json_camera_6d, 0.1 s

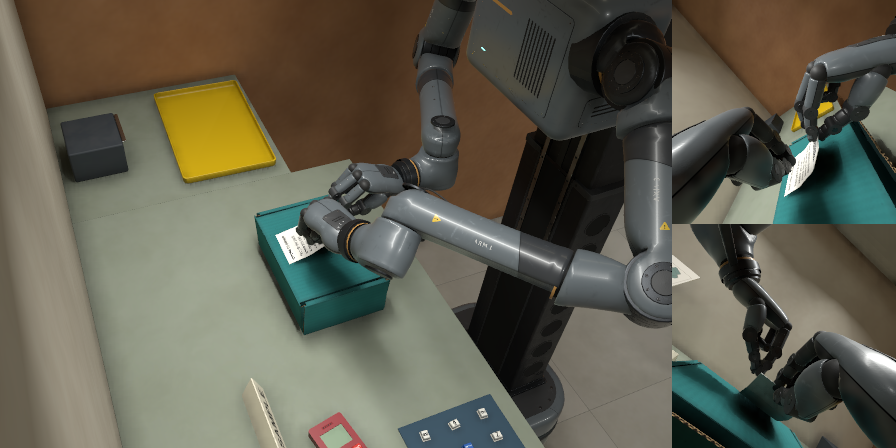R -2 -16 1217, -77 62 14, -46 -40 -79, 0, tips 17 41 122, 24 52 124, 6 50 124, -14 43 56. L -31 23 1172, -32 40 86, 55 82 -18, 0, tips 16 -49 121, 24 -53 125, 6 -49 124, -14 -43 57. Base. Camera 979, 5 -71 -70
{"right": {"position": [-0.002, -0.016, 1.217], "rotation": [0.433, 0.676, -0.596, -0.462, -0.401, -0.791], "gripper": 0.000, "thumb": [0.017, 0.041, 0.122], "index": [0.024, 0.052, 0.124], "middle": [0.006, 0.050, 0.124], "ring": [-0.014, 0.043, 0.056]}, "left": {"position": [-0.031, 0.023, 1.172], "rotation": [0.775, -0.413, 0.478, 0.547, 0.817, -0.181], "gripper": 0.000, "thumb": [0.016, -0.049, 0.121], "index": [0.024, -0.053, 0.125], "middle": [0.006, -0.049, 0.124], "ring": [-0.014, -0.043, 0.057]}, "base": [0.000, 0.000, 0.000]}

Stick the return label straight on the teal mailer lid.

{"right": {"position": [0.005, -0.008, 1.229], "rotation": [0.422, 0.670, -0.611, -0.469, -0.415, -0.780], "gripper": 0.000, "thumb": [0.023, 0.071, 0.105], "index": [0.022, 0.029, 0.111], "middle": [0.006, 0.032, 0.112], "ring": [-0.014, 0.043, 0.056]}, "left": {"position": [-0.045, 0.013, 1.190], "rotation": [0.778, -0.410, 0.476, 0.544, 0.819, -0.183], "gripper": 0.000, "thumb": [0.022, -0.075, 0.106], "index": [0.022, -0.033, 0.115], "middle": [0.006, -0.034, 0.114], "ring": [-0.014, -0.043, 0.057]}, "base": [0.000, 0.000, 0.000]}
